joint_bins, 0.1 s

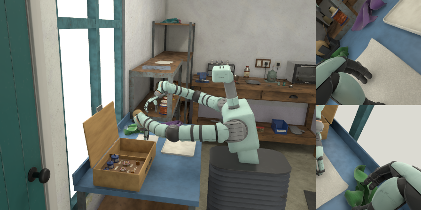R joints 80 71 -40 89 114 -83 44, 634 -241 162, -9 24 -97, 94 34 0, 44, tips 12 11 105, 18 67 105, 3 67 106. L joints 96 23 -64 49 127 -77 -29, 633 -53 18, 0 0 -100, 0 100 0, 49, tips 13 -8 105, 18 -70 105, 3 -70 105. Torso joints 130. Base. Camera 290 1589 758, 16 -95 -28, -98 -17 3

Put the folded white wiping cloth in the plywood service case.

128 128 128 128 128 128 128 140 128 128 128 128 128 128 128 128 128 127 128 128 128 128 128 128 157 128 128 128 128 128 128 128 128 128 128 128 128 128
